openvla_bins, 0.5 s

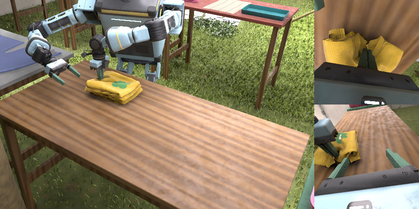R -441 -133 1603, 79 60 -15, -45 40 -80, 108. L -305 -140 1705, -2 84 54, 43 -48 77, 4. Base. Camera 881, 3 -84 -54

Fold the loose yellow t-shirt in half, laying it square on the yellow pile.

128 128 128 128 128 128 251 128 131 130 128 128 128 0 128 128 128
